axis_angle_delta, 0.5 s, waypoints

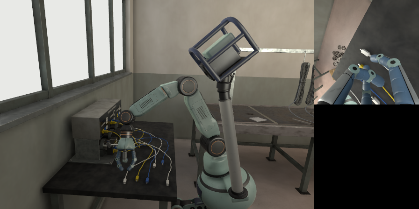R 447 203 60, -3 41 -91, 6 -91 -41, 29, tips 0 29 103, 16 9 146, -17 9 146. Base. Camera 253 1047 599, 5 -97 -24, -100 -6 3

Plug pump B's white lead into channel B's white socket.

position: -0.2 2.5 -4.1; rotation: 0.16 -0.09 0.98 3.0; gripper: 2.9; thumb: 0.0 0.0 0.0; index: 0.0 0.0 0.0; middle: 0.0 0.0 0.0
base: 0.0 0.0 0.0
